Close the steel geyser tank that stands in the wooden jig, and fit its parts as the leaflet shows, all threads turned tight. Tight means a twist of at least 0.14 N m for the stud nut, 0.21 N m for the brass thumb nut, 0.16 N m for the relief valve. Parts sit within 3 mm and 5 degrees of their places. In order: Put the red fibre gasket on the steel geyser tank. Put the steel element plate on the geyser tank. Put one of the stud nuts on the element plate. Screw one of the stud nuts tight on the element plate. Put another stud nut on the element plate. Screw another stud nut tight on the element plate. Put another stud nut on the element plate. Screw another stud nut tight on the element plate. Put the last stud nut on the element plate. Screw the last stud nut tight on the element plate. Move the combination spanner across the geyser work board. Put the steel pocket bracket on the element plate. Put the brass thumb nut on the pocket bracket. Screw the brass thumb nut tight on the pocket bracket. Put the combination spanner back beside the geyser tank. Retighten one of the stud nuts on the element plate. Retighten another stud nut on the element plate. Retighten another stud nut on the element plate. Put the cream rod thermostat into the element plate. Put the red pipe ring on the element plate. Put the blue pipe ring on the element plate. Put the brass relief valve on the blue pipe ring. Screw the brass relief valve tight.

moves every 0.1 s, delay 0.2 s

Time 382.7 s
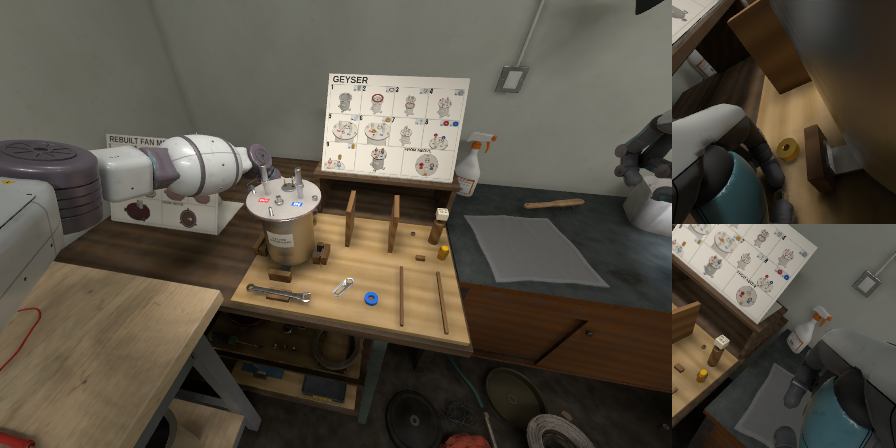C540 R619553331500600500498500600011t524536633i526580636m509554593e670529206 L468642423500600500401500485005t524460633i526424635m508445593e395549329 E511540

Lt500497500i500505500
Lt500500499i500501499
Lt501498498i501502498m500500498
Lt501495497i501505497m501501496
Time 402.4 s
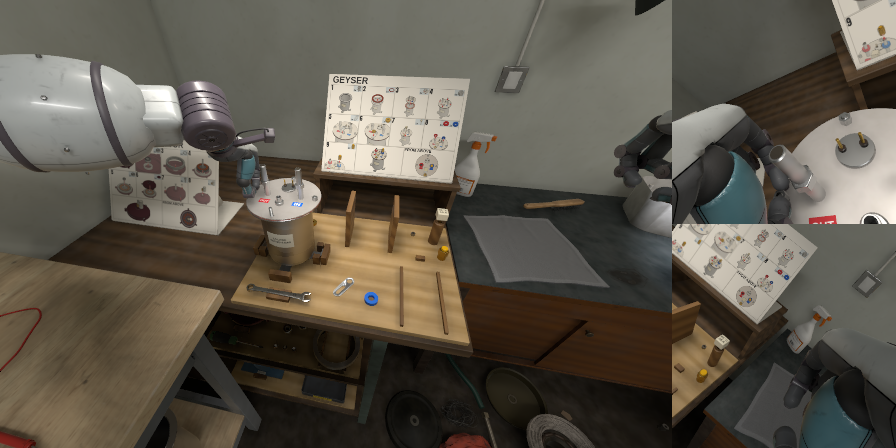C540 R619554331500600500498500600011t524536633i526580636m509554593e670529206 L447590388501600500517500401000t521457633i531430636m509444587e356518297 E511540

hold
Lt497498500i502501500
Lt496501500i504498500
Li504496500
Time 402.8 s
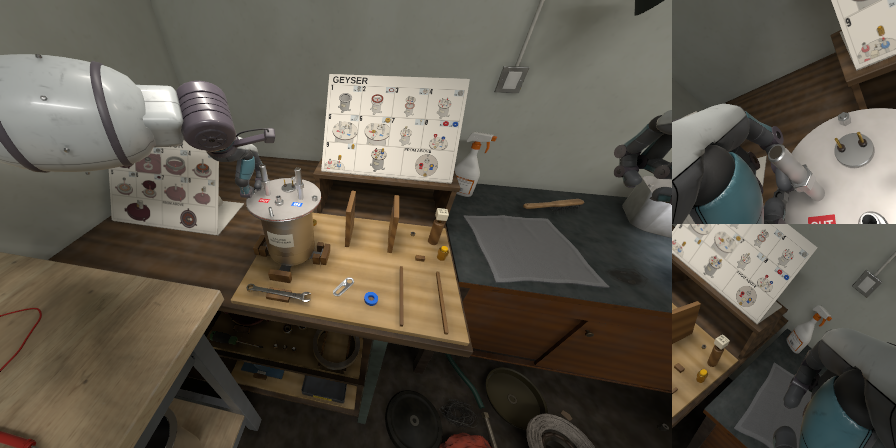C540 R619554331500600500498500600011t524536633i526580636m509554593e670529206 L447590388501600500517500401000t516454633i535434636m509444587e356518297 E511540

Lt500504500i500495500
Lt506506500i495494500
Lt511506500i491495500
Lt511504500i491497500
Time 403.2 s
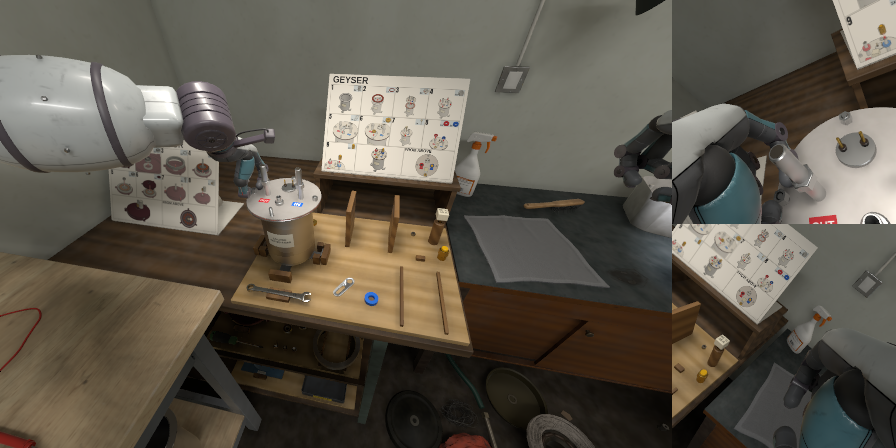C540 R619554331500600500498500600011t524536633i526580636m509554593e670529206 L447590388501600500517500401000t513457634i537429636m509444587e356518297 E511540

Lt507499499i494501499
Lt503495499i498505499
Lt501491498i500508498
Lt500492498i501507498
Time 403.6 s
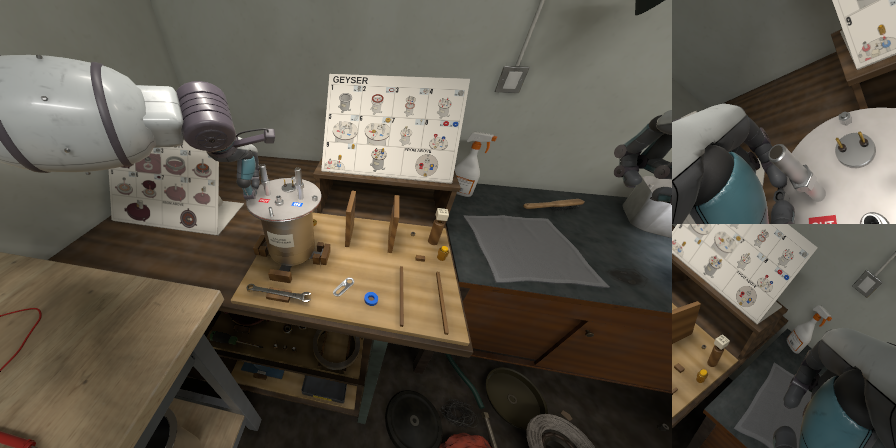C540 R619554331500600500498500600011t524536633i526580636m509554593e670529206 L447590388501600500517500401005t525461633i527426635m509444587e356518297 E511540

Lt499494498
Lt498494498
Li502506498
Lt497493498i504507498
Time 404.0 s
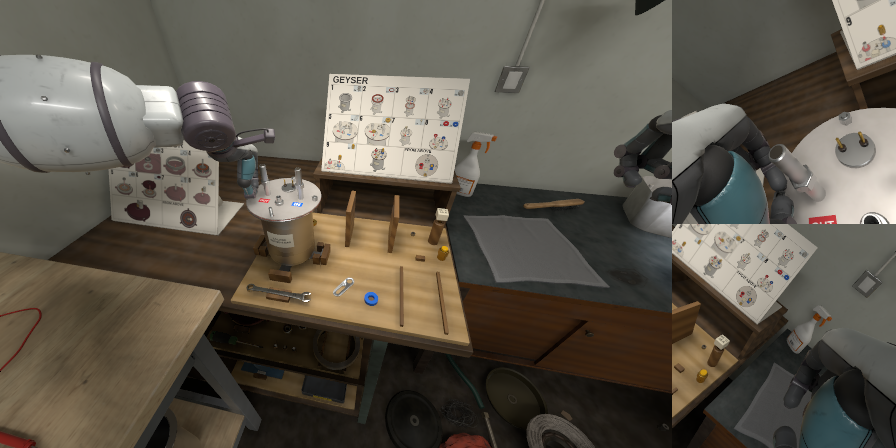C540 R619554331500600500498500600011t524536633i526580636m509554593e670529206 L447590388501600500517500401000t525457633i527429635m509444587e356518297 E511540

Lt496493498
Lt496492498i503507497
Lt498491498i502508497
Lt499491498
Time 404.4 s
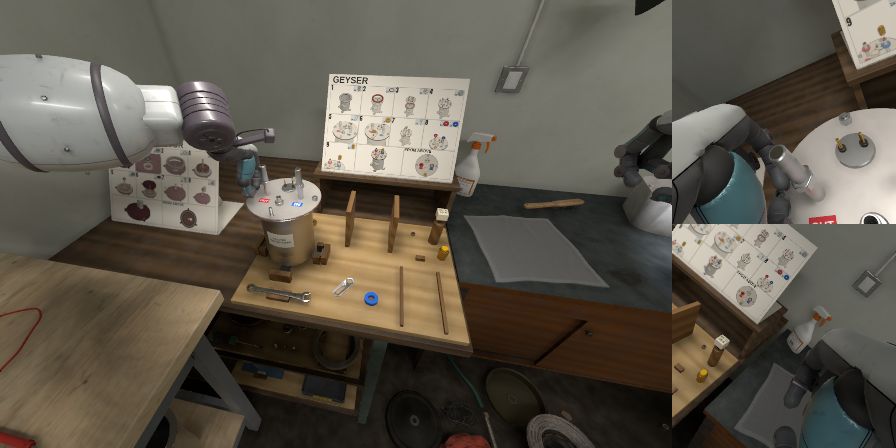C540 R619554331500600500498500600011t524536633i526580636m509554593e670529206 L447590388501600500517500401000t520456633i532430636m509444587e356518297 E511540

Lt497497500i502502500
Lt497500500i503499500
Lt496502500i504497500
Lt498503500i502496500
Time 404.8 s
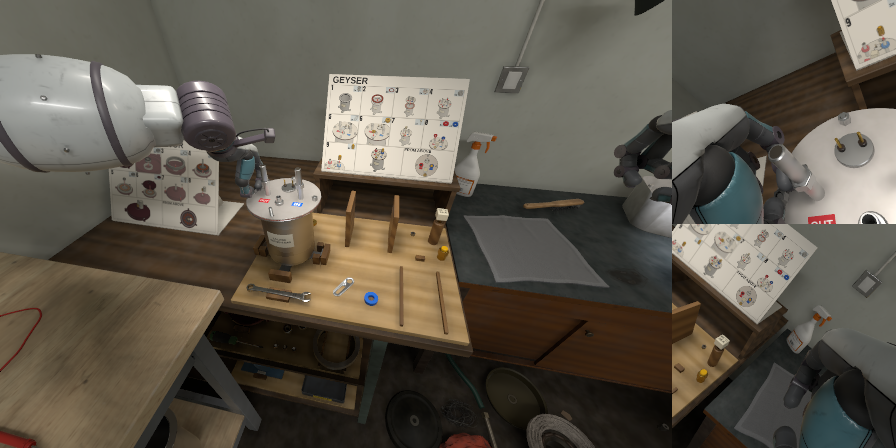C540 R619554331500600500498500600011t524536633i526580636m509554593e670529206 L447590388501600500517500401000t516454634i535434636m509444587e356518297 E511540

Lt503505500i497494500
Lt509505500i492494500
Lt512504500i490496500
Lt509501499
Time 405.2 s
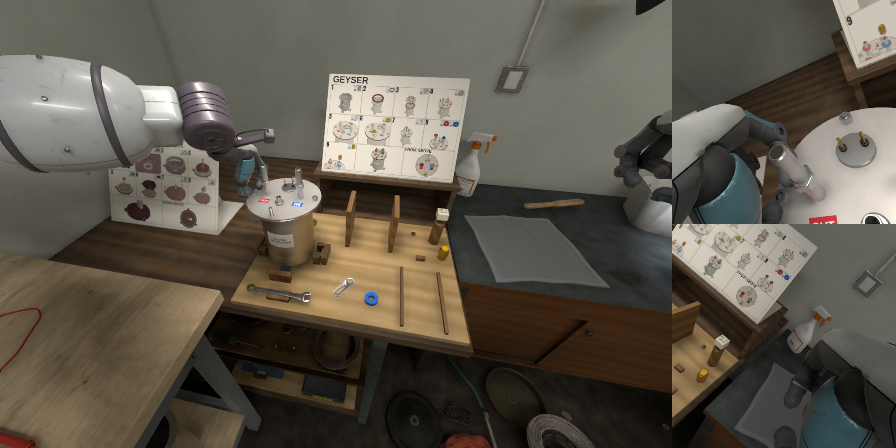C540 R619554331500600500498500600011t524536633i526580636m509554593e670529206 L447590388501600500517500401003t515459634i536428636m509444587e356518297 E511540

Lt505497499i497503499
Lt502493498i500507498
Lt501492498i501508498
Lt499493498i501506498
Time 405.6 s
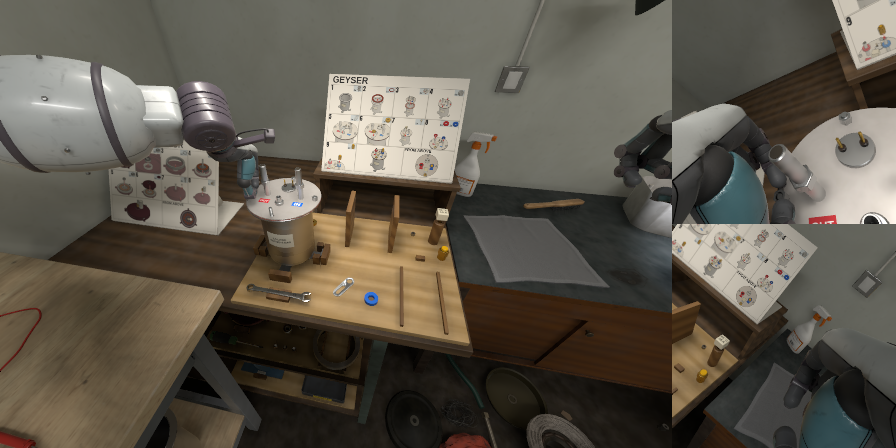C540 R619554331500600500498500600011t524536633i526580636m509554593e670529206 L447590388501600500517500401004t526459633i527427635m509444587e356518297 E511540

Lt498494498
Lt497494498i501506498
Lt497494498i502506498
Lt496493498i503507498
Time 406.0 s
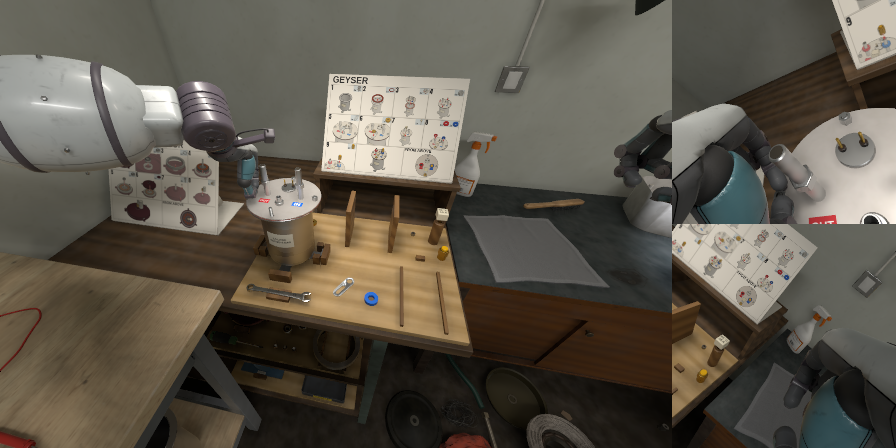C540 R619554331500600500498500600011t524536633i526580636m509554593e670529206 L447590388501600500517500401000t524457633i528429635m509444587e356518297 E511540

Lt497492498i504507497
Lt497492498i503508497
Lt498491498
Li500507497
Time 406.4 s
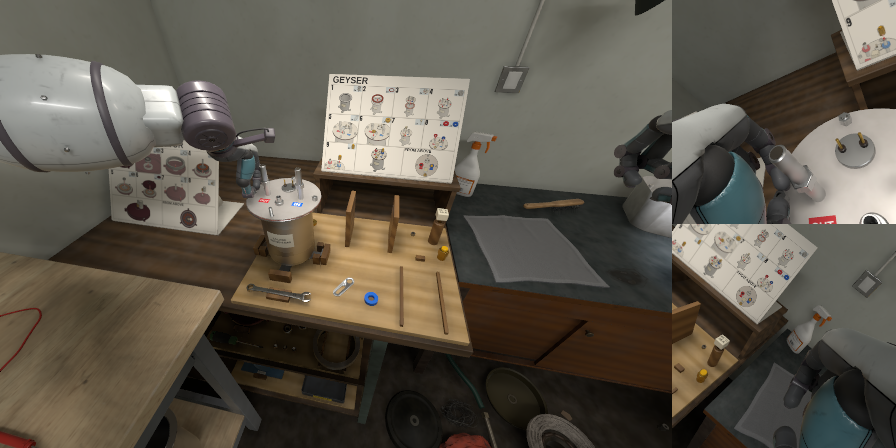C540 R619554331500600500498500600011t524536633i526580636m509554593e670529206 L447590388501600500517500401000t520456633i532430636m509444587e356518297 E511540

Lt497498500i502500500
Lt496501500i504497500
Lt497502500
Lt501505500i500495500
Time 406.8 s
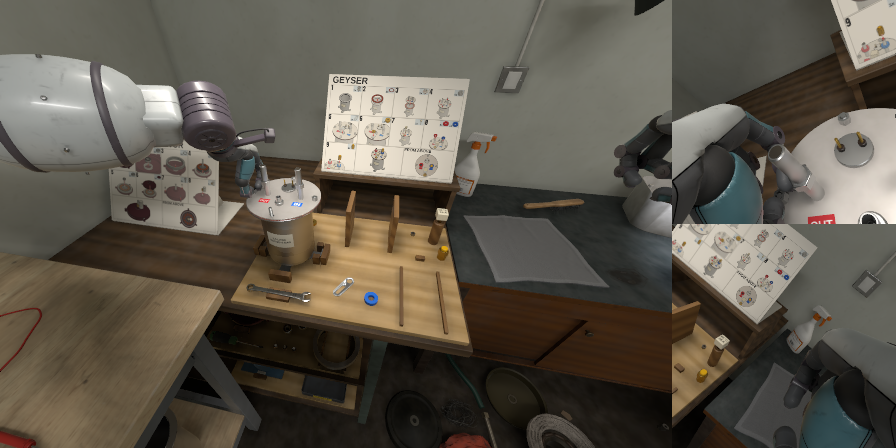C540 R619554331500600500498500600011t524536633i526580636m509554593e670529206 L447590388501600500517500401000t515454633i535434635m509444587e356518297 E511540

Lt507506500i494494500
Lt511506500i490495500
Lt510503500i491498500
Lt506499499i495502499
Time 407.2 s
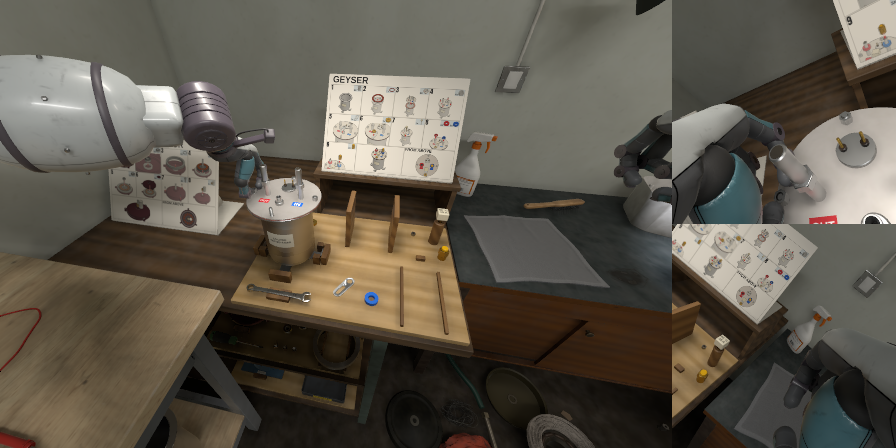C540 R619554331500600500498500600011t524536633i526580636m509554593e670529206 L447590388501600500517500401004t517460634i534426636m509444587e356518297 E511540

Lt503494499i499506499
Lt501491498i501508498
Lt499492498i501507498
hold
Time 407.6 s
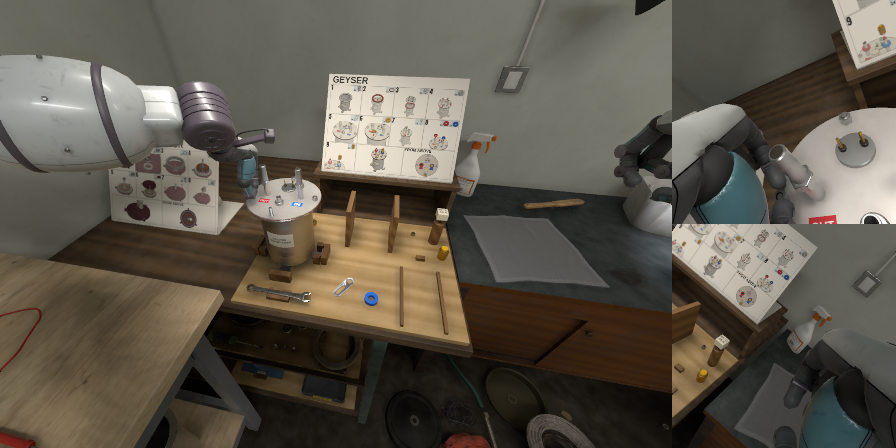C540 R619554331500600500498500600011t524536633i526580636m509554593e670529206 L447590388501600500517500401002t526458633i527429635m509444587e356518297 E511540

Lt498494498
Lt498494498i503506498
Lt497493498
Lt496492498i504507497
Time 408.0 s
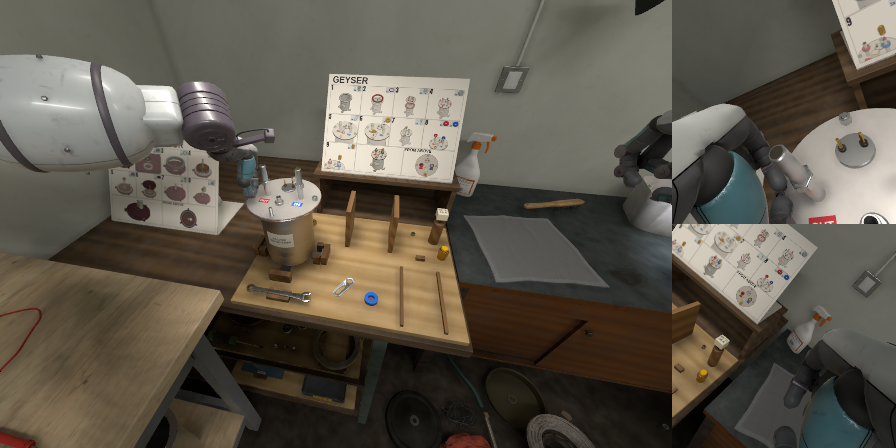C540 R619554331500600500498500600011t524536633i526580636m509554593e670529206 L447590388501600500517500401000t524457633i527429636m509444587e356518297 E511540

Li503507497
Lt497491498i502508497
hold
Lt497497500i502501500
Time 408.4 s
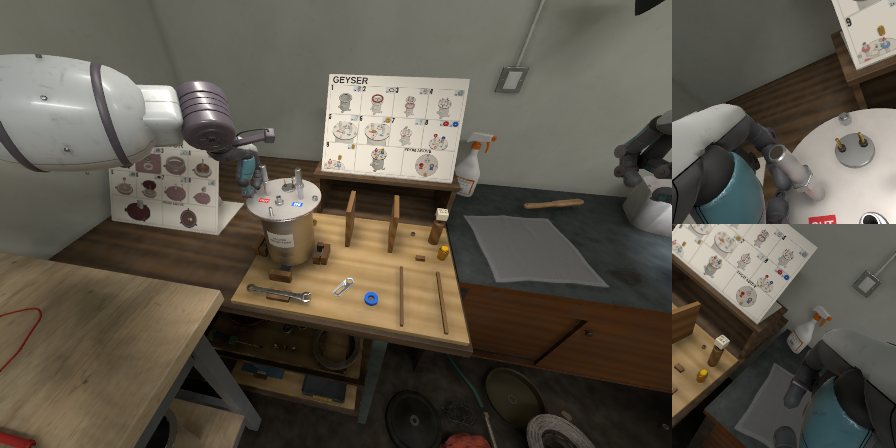C540 R619554331500600500498500600011t524536633i526580636m509554593e670529206 L447590388501600500517500401000t519456634i533431636m509444587e356518297 E511540

Lt497500500i504498500
Lt496502500i504497500
Lt499504500i501496500
Lt505505500i496495500
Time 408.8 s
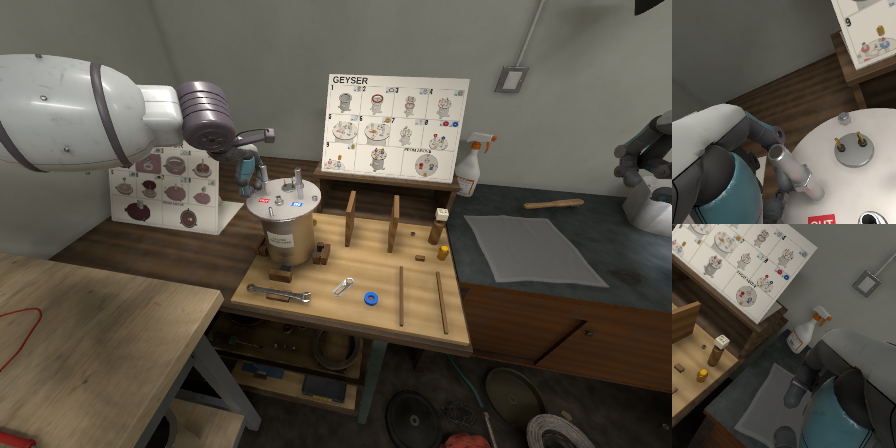C540 R619554331500600500498500600011t524536633i526580636m509554593e670529206 L447590388501600500517500401000t514454634i537432636m509444587e356518297 E511540

Lt510506500i491494500
Lt511504500i490496500
Lt507501499i493500499
Lt504496499i498504499
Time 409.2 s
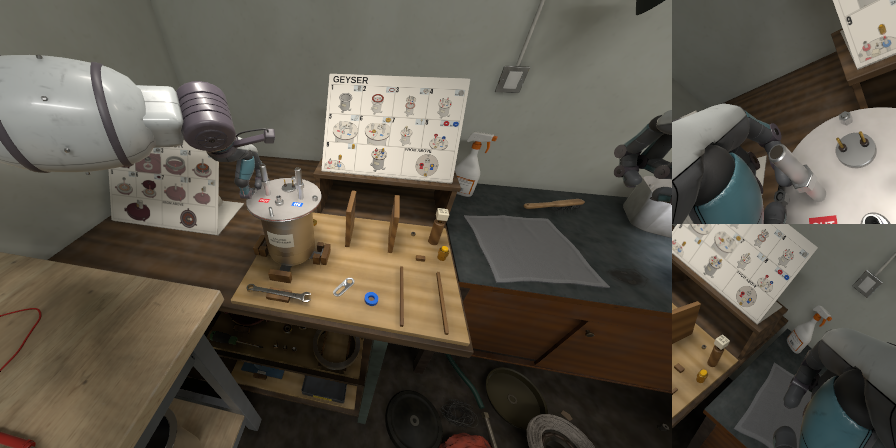C540 R619554331500600500498500600011t524536633i526580636m509554593e670529206 L447590388501600500517500401004t518460634i533426636m509444587e356518297 E511540

Lt502492498i501508498
Lt501491498i501508498
Lt499494499
Lt498494498
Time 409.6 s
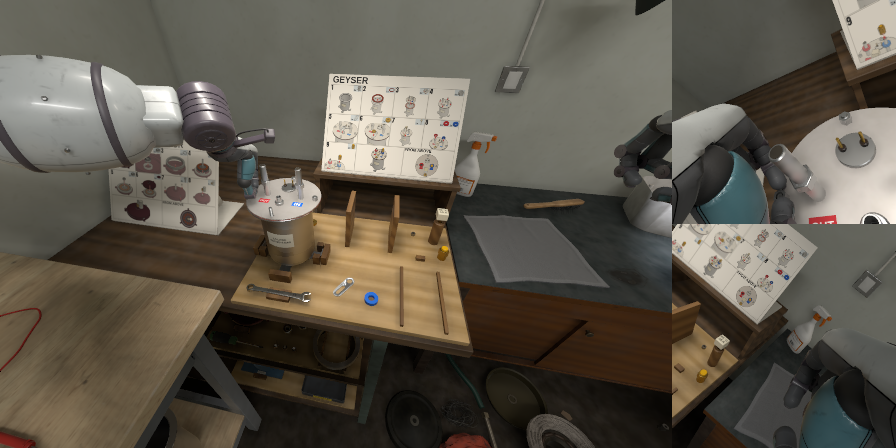C540 R619554331500600500498500600011t524536633i526580636m509554593e670529206 L447590388501600500517500401001t525458633i527429635m509444587e356518297 E511540

Li502506498
Lt497493498i503506498
Lt496493498i504507498
Lt496492498i503507497
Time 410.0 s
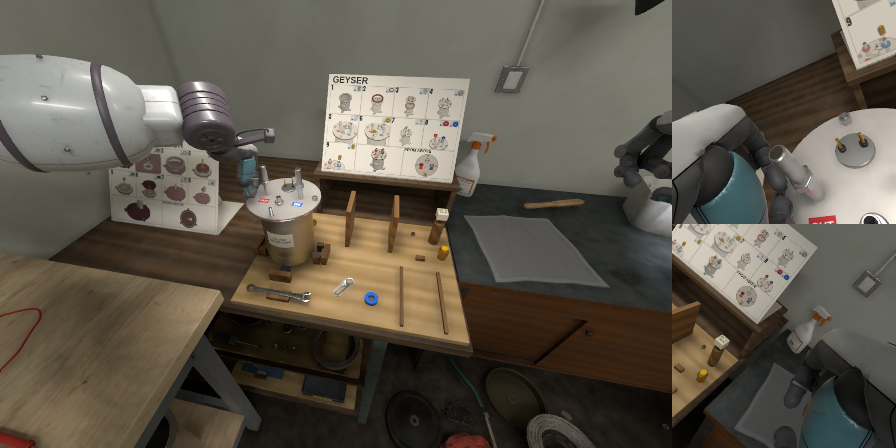C540 R619554331500600500498500600011t524536633i526580636m509554593e670529206 L447590388501600500517500401000t523457633i529430636m509444587e356518297 E511540

Lt497492498i502508497
Lt498491498i501508497
hold
Lt497499499i503500499
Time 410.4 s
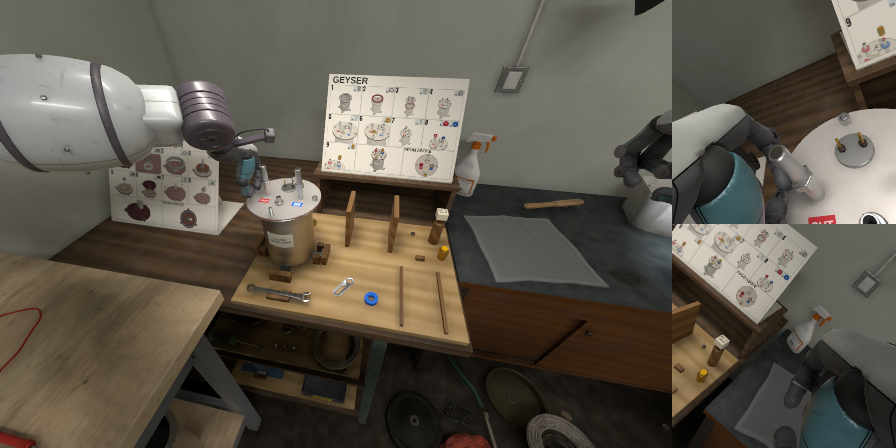C540 R619554331500600500498500600011t524536633i526580636m509554593e670529206 L447590388501600500517500401000t517455634i534432636m509444587e356518297 E511540

Lt496502499i504497499
Lt497503500i503496500
Lt502505500i498494500
Lt508506500i493494500
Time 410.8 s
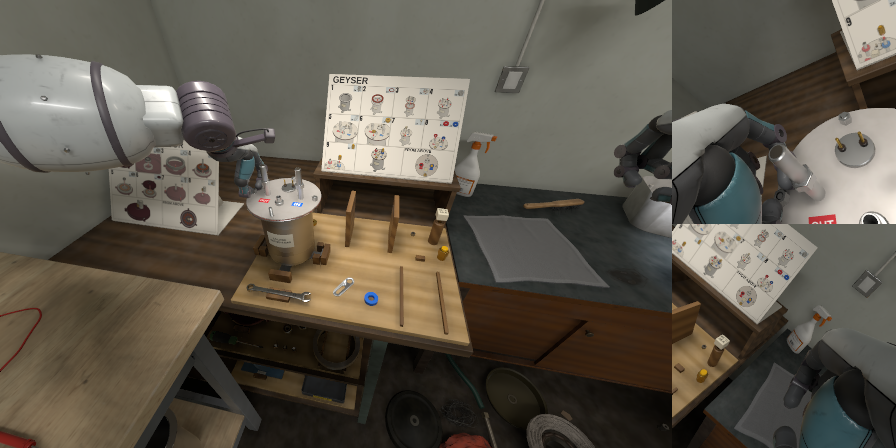C540 R619554331500600500498500600011t524536633i526580636m509554593e670529206 L447590388501600500517500401000t513455633i537432635m509444587e356518297 E511540

Lt511505500i490495500
Lt509502500i492498500
Lt505498500i496503500
Lt503493499i500507499
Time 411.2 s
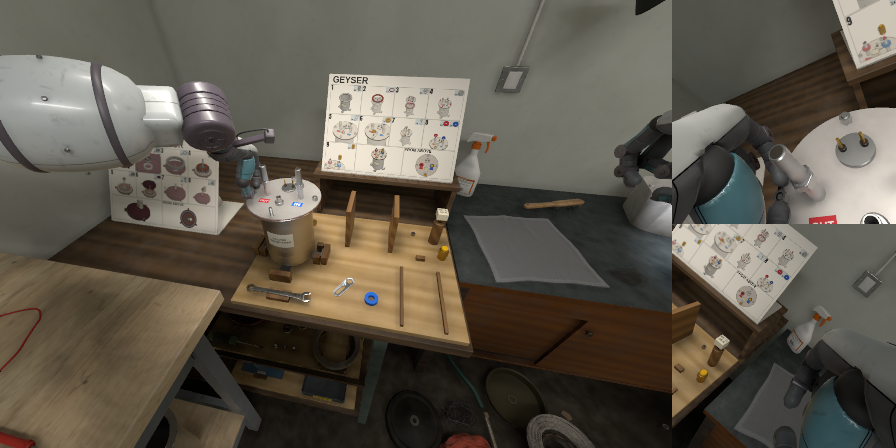C540 R619554331500600500498500600011t524536633i526580636m509554593e670529206 L447590388501600500517500401007t523462633i528425635m509444587e356518297 E511540

Lt501491498i501508498
Lt500493498i501507498
Lt499494498
Lt498494498i502506498
Lt497494498i503506498
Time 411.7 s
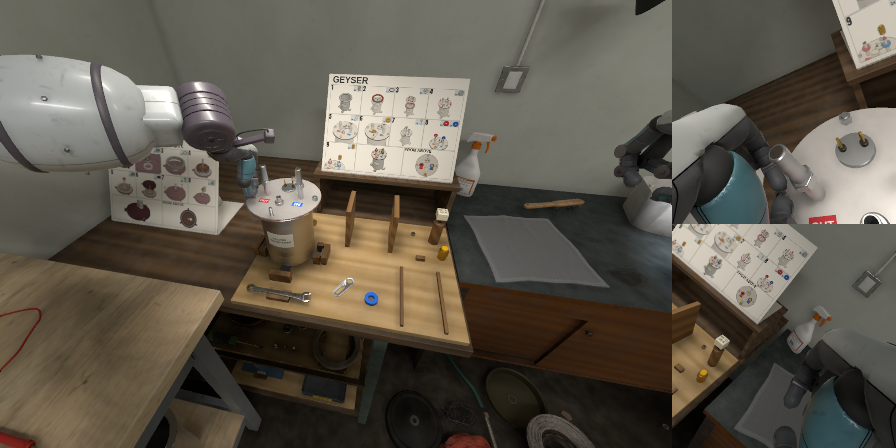C540 R619554331500600500498500600011t524536633i526580636m509554593e670529206 L447590388501600500517500401000t525457633i527429636m509444587e356518297 E511540

Lt497493498i504507497
Lt497492498i503507497
Lt497492498i502507497
Lt497491498i501508497
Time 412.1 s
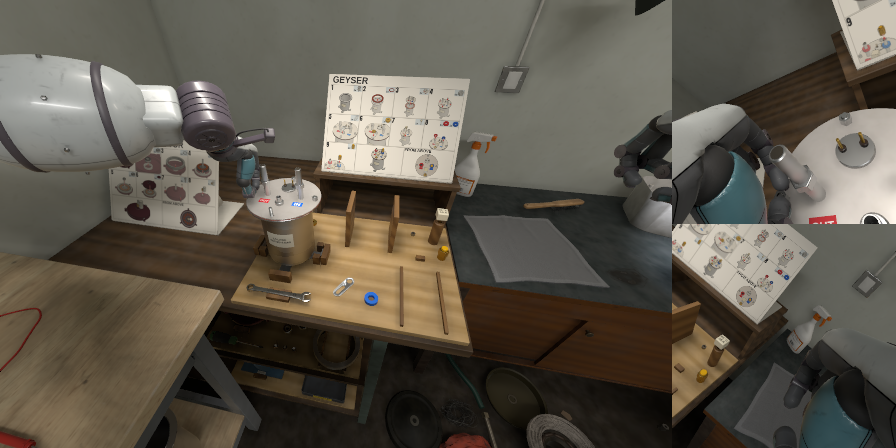C540 R619554331500600500498500600011t524536633i526580636m509554593e670529206 L447590388501600500517500401000t522457633i530430636m509444587e356518297 E511540

hold
Lt497498499i502501499
Lt496501499i504498499
Lt497502500i504496500
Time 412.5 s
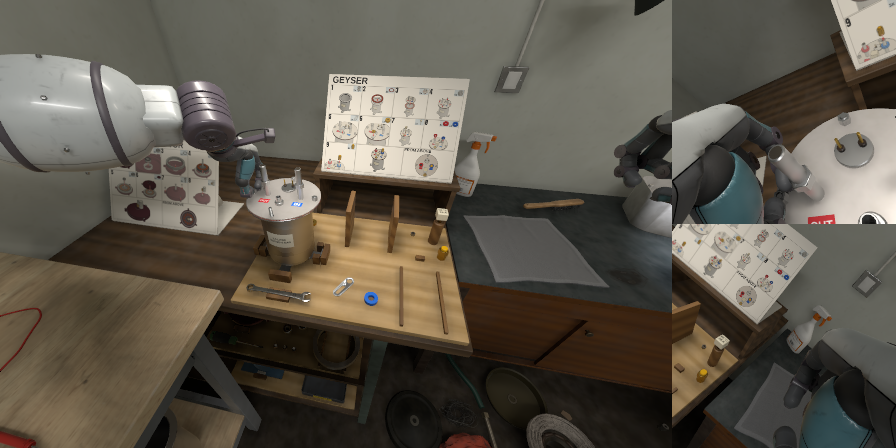C540 R619554331500600500498500600011t524536633i526580636m509554593e670529206 L447590388501600500517500401000t516454634i534433636m509444587e356518297 E511540

Lt501504500i501495500
Lt506506500i495494500
Lt510506500i490495500
Lt510504500i490497500
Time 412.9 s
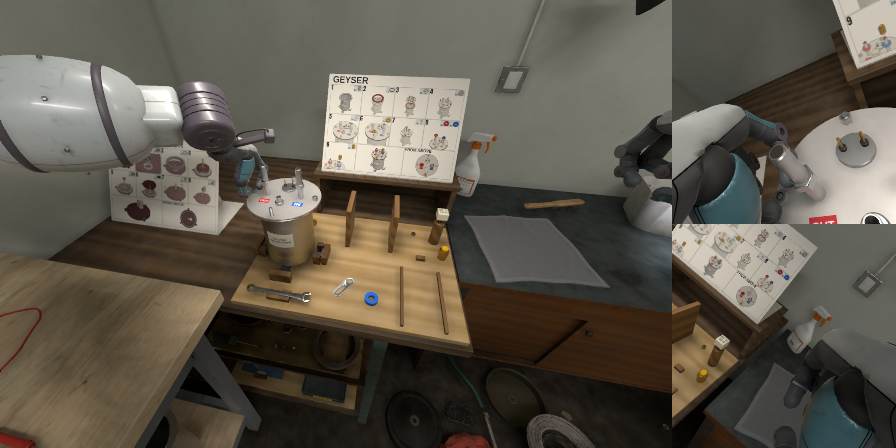C540 R619554331500600500498500600011t524536633i526580636m509554593e670529206 L447590388501600500517500401000t514457633i537429635m509444587e356518297 E511540

Lt507500500i495501500
Lt504495499i499505499
Lt502491498i501508498
Lt500492498i501507498
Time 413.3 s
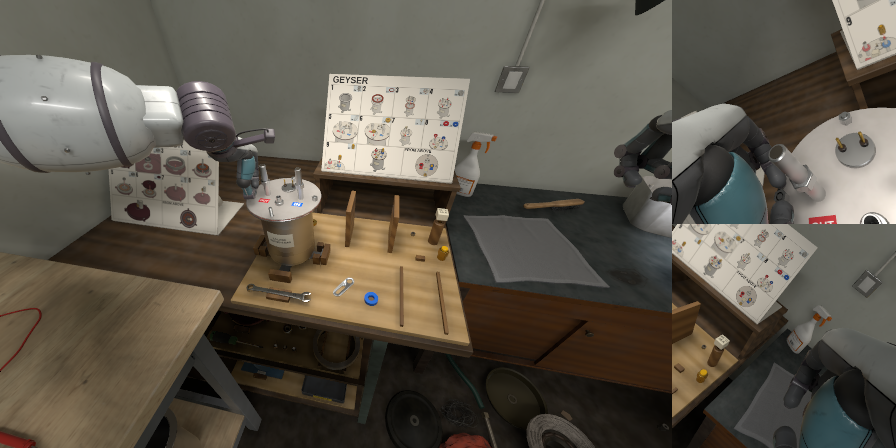C540 R619554331500600500498500600011t524536633i526580636m509554593e670529206 L447590388501600500517500401006t525461633i527426635m509444587e356518297 E511540

Lt499494499
Lt498494498i501506498
Lt497494498i502506498
Lt497493498i503507498
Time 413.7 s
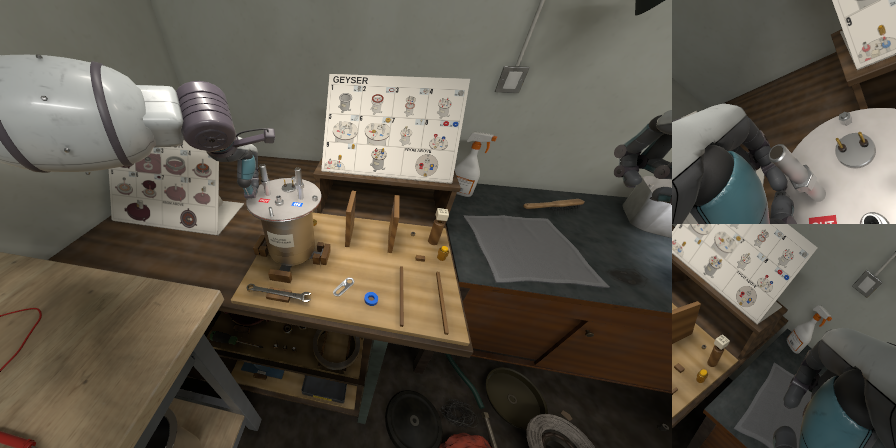C540 R619554331500600500498500600011t524536633i526580636m509554593e670529206 L447590388501600500517500401000t525457633i527429635m509444587e356518297 E511540

Lt496493498i503507497
Lt497492498i503507497
Lt497492498i502508497
Lt498491498i501508497
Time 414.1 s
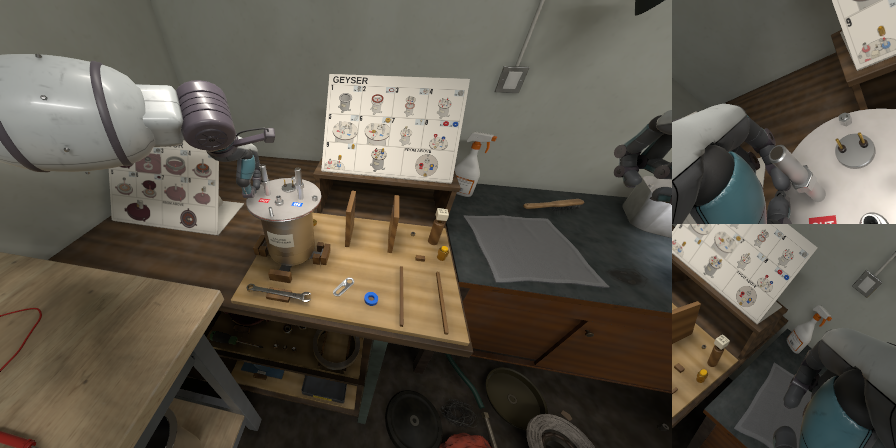C540 R619554331500600500498500600011t524536633i526580636m509554593e670529206 L447590388501600500517500401000t520456634i532431636m509444587e356518297 E511540

Lt500493498i500506497
Lt500496499i501502499
Lt497500499i503498499
Lt496502500i504496500
